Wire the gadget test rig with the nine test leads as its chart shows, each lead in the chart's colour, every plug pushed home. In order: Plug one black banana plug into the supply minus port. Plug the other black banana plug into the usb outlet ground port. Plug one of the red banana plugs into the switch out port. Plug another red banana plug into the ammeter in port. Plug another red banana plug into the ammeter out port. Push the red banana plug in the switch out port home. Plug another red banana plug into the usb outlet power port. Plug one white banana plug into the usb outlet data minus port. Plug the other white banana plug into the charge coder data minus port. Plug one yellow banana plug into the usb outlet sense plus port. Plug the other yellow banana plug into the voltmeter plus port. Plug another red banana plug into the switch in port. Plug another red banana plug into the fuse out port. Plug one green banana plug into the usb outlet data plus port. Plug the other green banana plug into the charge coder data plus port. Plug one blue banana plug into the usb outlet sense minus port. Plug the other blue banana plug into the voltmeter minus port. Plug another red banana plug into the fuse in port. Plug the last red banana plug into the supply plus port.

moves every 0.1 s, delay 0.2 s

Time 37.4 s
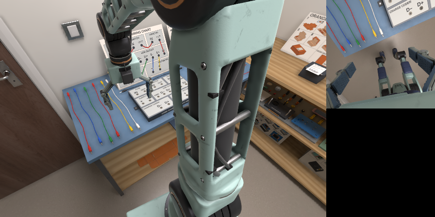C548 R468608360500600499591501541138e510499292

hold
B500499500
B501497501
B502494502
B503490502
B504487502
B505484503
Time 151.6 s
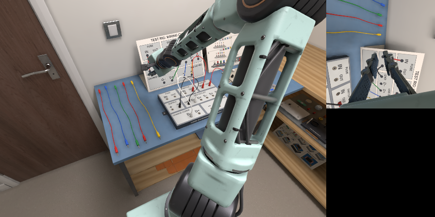C548 R483616422461568562446429545018e538511319

R473509522511487485500e460509516
R470517524514483480500e452515519
R468527525516480476500e440521519
R475538520517479475500
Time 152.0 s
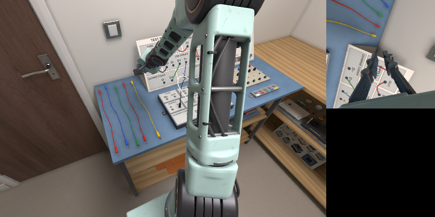C548 R472618431462566564426436523018e520513326

R484546513517479474500
R491550508517481475500
R495547505514484478500
R498534503510489484500
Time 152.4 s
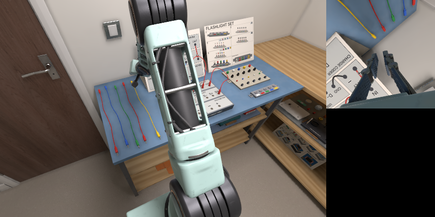C548 R459635441465563569407470479018e494525334

R500522501506493490500
R501510499503497495500
R501504499
hold
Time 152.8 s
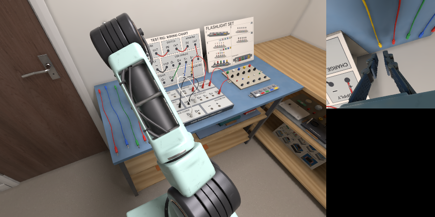C548 R457649442466560572409498459018e477539336

hold
hold
hold
hold
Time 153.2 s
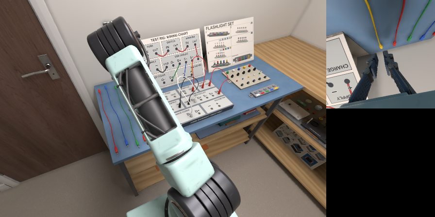C548 R457650442467560573409500459018e475540336

R500501500
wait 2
R497503505
R494507511
R490513520
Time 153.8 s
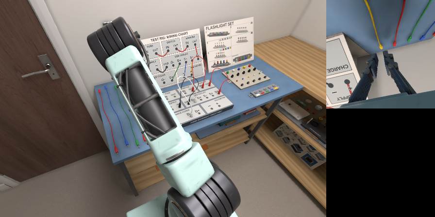C548 R457651442467560573409500459018e475540336

R488517526
R488520527
R490519523
R494516515
